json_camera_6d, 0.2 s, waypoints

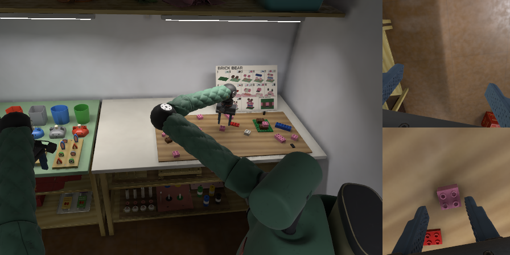R 194 -29 1794, -6 81 58, -98 -16 14, 49. L -516 167 998, -5 81 58, -18 56 -81, 110. Base. Camera 1071, 6 -81 -58
{"right": {"position": [0.194, -0.029, 1.794], "rotation": [-0.206, 0.557, -0.805, -0.977, -0.164, 0.136], "gripper": 0.049}, "left": {"position": [-0.516, 0.167, 0.998], "rotation": [0.982, 0.149, -0.117, -0.182, 0.562, -0.807], "gripper": 0.110}, "base": [0.000, 0.000, 0.000]}

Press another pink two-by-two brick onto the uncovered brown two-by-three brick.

{"right": {"position": [0.190, -0.022, 1.799], "rotation": [-0.213, 0.557, -0.803, -0.976, -0.168, 0.142], "gripper": 0.049}, "left": {"position": [-0.516, 0.167, 0.998], "rotation": [0.982, 0.149, -0.117, -0.182, 0.561, -0.807], "gripper": 0.110}, "base": [0.000, 0.000, 0.000]}
